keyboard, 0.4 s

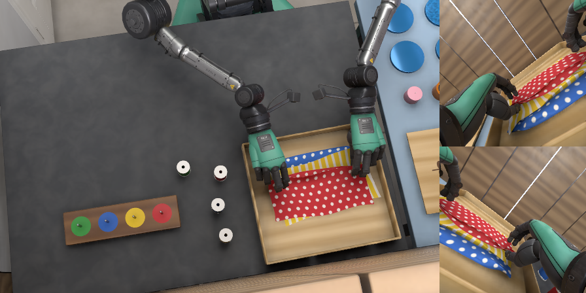R 149 1290 233, 17 82 -55, 23 -58 -78, 17, tips 15 31 124, 24 63 125, 6 63 125, -10 40 66, -22 40 58. L 342 1292 267, 5 82 -57, -7 57 82, 18, tips 15 -31 125, 24 -63 125, 6 -63 125, -10 -40 65, -21 -39 59. Base. Camera 1327, 1 97 24, 100 -1 0

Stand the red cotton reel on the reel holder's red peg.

R> a2 r7 w10 z24 thumb 0 -13 0 index 0 13 1 middle 0 13 0 little 1 -1 2 L> a1 r7 w10 z22 thumb -1 13 0 index 0 -12 0 middle 0 -13 0
